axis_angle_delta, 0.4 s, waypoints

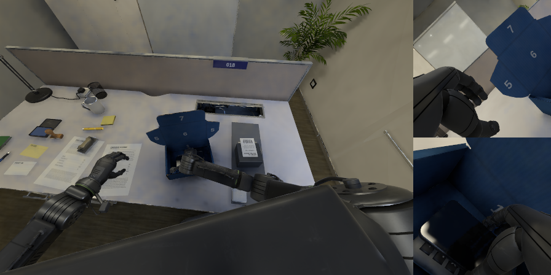R 445 1 769, 0 -6 -100, 100 -4 1, 81, tips 13 -12 103, 17 88 104, 4 89 105, -10 88 102, -24 87 86. L 395 244 961, 47 -24 -85, -75 39 -53, 33, tips 13 -16 105, 17 -62 105, 4 -62 105, -10 -63 102, -23 -64 91. Base. Camera 120 -15 1459, 54 -13 -83, -23 -97 0

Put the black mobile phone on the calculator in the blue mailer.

right position: 0.0 0.0 1.0; rotation: 0.23 -0.70 0.67 1.8; thumb: 0.0 0.2 0.1; index: 0.0 -0.1 0.1; middle: 0.0 -0.2 0.0; ring: 0.0 0.1 0.0; little: 0.0 0.0 0.0
left position: 0.0 0.0 0.0; rotation: 0.99 -0.14 0.04 0.1; gripper: 3.3; thumb: -0.1 0.0 -0.1; index: 0.0 0.0 0.0; middle: 0.0 0.0 0.0; ring: 0.0 0.0 0.0; little: 0.0 0.0 0.0
base: 0.0 -0.1 0.0
